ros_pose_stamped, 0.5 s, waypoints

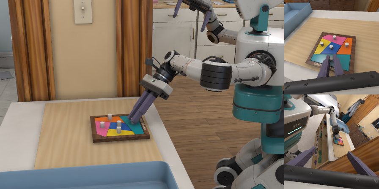R 366 -91 1134, 6 85 -52, 88 20 43, 128. L 465 412 862, 44 52 -73, 76 -65 0, 15. Base. Camera 79 1603 1427, 27 -90 -35, -96 -29 1
right_pose: {position: {x: 0.3658, y: -0.0906, z: 1.1341}, orientation: {x: -0.460, y: -0.741, z: -0.433, w: 0.228}}
right_gripper: {position: 0.1280}
left_pose: {position: {x: 0.4649, y: 0.4117, z: 0.8622}, orientation: {x: -0.845, y: -0.389, z: -0.333, w: 0.154}}
left_gripper: {position: 0.0147}
base: {forward: 0.0000, left: 0.0000, turn_left: 0.000}

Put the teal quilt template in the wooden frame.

left_pose: {position: {x: 0.4649, y: 0.4118, z: 0.8642}, orientation: {x: -0.845, y: -0.389, z: -0.333, w: 0.155}}
left_gripper: {position: 0.0297}
